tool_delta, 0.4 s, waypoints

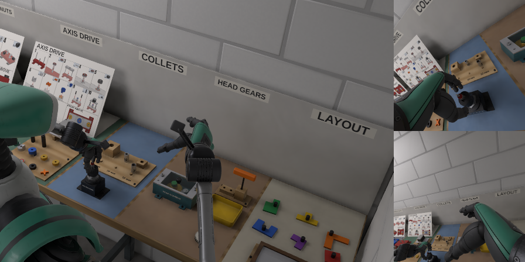R 19 665 941, -57 52 63, 59 -27 76, 96, tips 15 -12 123, 21 106 124, 4 106 125, -13 107 122, -28 104 102. L -258 1029 1237, 0 100 1, -23 1 -97, 45, tips 14 -17 125, 24 -77 126, 6 -77 126, -10 -40 65, -22 -40 58. Base. Camera 1148, 6 57 82, 99 -10 0

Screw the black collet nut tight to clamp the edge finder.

R500500500t500500500 L500501519500500479501t500500500i500501500m500499500r500500500l500501501 B500500500
